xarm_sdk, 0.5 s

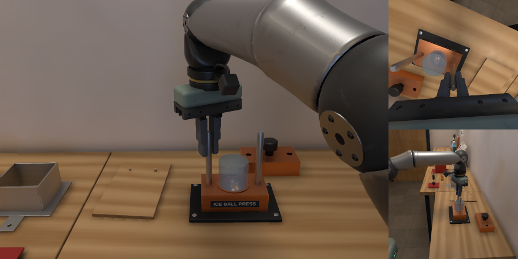R 530 300 124, 0 0 -100, -43 90 0, 11. Base. Camera -30 305 409, 91 3 -40, 3 -100 -2
arm.set_servo_cartesian([529.9, 300.5, 124.0, 179.9, 0.0, -154.4])
arm.set_gripper_position(85)
base.move(0.0, 0.0, 0.0)

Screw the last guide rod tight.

arm.set_servo_cartesian([530.0, 300.3, 124.0, 179.9, 0.0, -154.4])
arm.set_gripper_position(170)
base.move(-0.1, 0.1, 0.0)
